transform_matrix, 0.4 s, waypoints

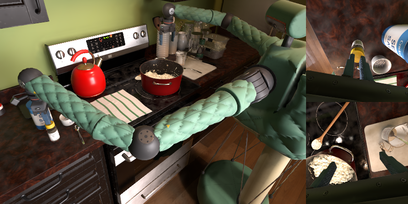R 779 54 1155, 0 0 -100, 0 -100 0, 110. L 624 969 1037, -1 0 -100, 89 -46 -1, 14. Camera -168 1075 1628, 59 -56 -59, -68 -74 2
right matrix: 1.000 0.000 -0.002 0.779 0.000 -1.000 -0.002 0.054 -0.002 0.002 -1.000 1.155; gripper: 0.110
left matrix: 0.459 0.888 -0.015 0.624 0.889 -0.459 -0.005 0.969 -0.011 -0.011 -1.000 1.037; gripper: 0.014

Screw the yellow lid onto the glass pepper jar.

right matrix: 1.000 0.000 -0.002 0.779 0.000 -1.000 -0.004 0.054 -0.002 0.004 -1.000 1.155
left matrix: 0.459 0.888 -0.015 0.625 0.888 -0.459 -0.005 0.968 -0.011 -0.011 -1.000 1.020
